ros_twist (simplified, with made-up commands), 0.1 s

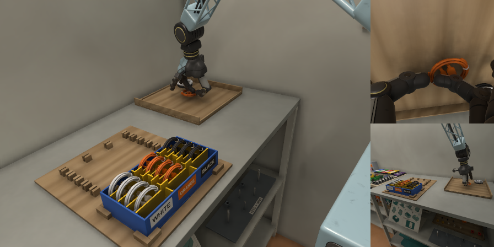R 839 -305 899, 12 -22 -97, 99 2 12, 5, tips 0 -16 158, 30 110 168, 0 12 160, -30 111 168. Base. Camera 136 476 1339, 62 -62 -49, -73 -68 -5

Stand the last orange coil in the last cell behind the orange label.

twist: {linear: {x: -0.117, y: 0.098, z: 0.087}, angular: {x: 0.68, y: 0.08, z: 0.06}}
gripper: {position: 0.000}
thumb: {thumb_x: 0.000, thumb_y: 0.000, thumb_z: 0.000}
index: {index_x: 0.000, index_y: -0.026, index_z: 0.017}
middle: {middle_x: 0.000, middle_y: -0.011, middle_z: -0.006}
ring: {ring_x: 0.000, ring_y: -0.018, ring_z: 0.012}
cmd_vel: {linear: {x: 0.000, y: 0.000}, angular: {z: 0.00}}
